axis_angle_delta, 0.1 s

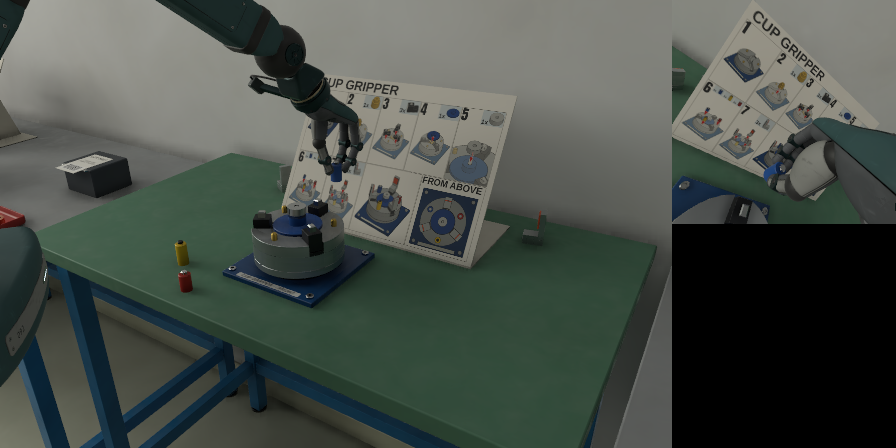R 608 280 158, -1 0 -100, 90 43 -1, 12, tips 15 32 124, 24 59 126, 6 59 125. Base. Camera 383 -649 505, 21 88 -43, 97 -24 -3

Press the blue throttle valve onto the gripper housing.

position: 0.0 0.0 0.0; rotation: 0.81 -0.14 0.57 0.1; gripper: 0.0; thumb: 0.1 1.0 -0.3; index: -0.1 -0.5 -0.2; middle: 0.1 -0.3 -0.1
base: -5.0 0.0 0.0
